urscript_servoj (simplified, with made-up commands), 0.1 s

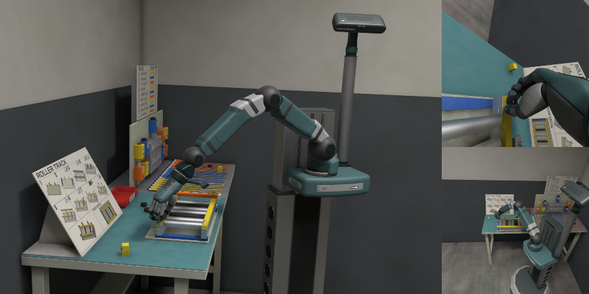R joints 79 48 83 9 -26, 190 -679 81, -24 -14 -96, 52 -86 0, 20, tips 15 28 125, 24 61 125, 7 64 126. Torso joints 645. Base. Camera 1680 -941 628, -94 30 -19, 29 96 4
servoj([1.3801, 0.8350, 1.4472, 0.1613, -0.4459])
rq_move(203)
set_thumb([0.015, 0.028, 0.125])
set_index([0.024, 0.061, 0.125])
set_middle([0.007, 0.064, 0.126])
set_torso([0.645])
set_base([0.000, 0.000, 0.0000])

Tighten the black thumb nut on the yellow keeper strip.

rq_move(248)
set_thumb([0.020, 0.071, 0.103])
set_index([0.020, 0.042, 0.117])
set_middle([0.005, 0.044, 0.115])
set_base([0.000, 0.000, -0.0003])
